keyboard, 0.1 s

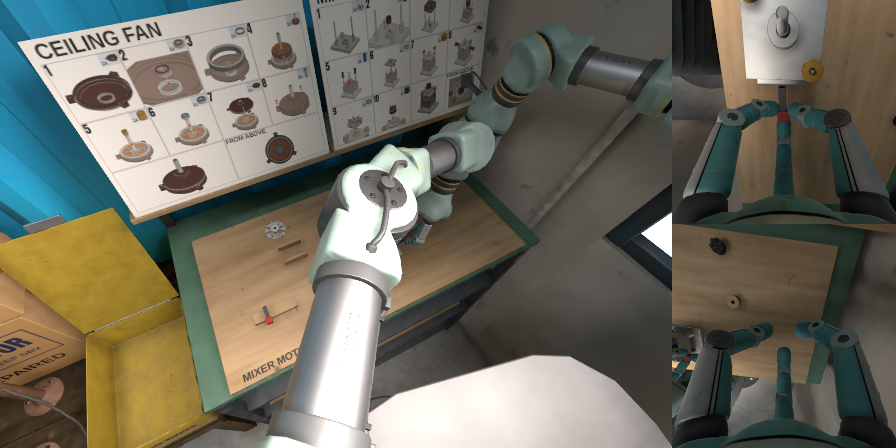R 298 485 568, -16 97 19, 99 15 7, 30, tips 0 -23 146, 20 11 147, -19 11 147. L 159 577 379, -23 97 -12, -83 -13 54, 11, tips 0 13 146, 13 -7 146, -11 -6 145. Base. Camera 683, -1 82 58, 100 1 0

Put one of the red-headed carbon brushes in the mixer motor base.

L> s1 e1 x11
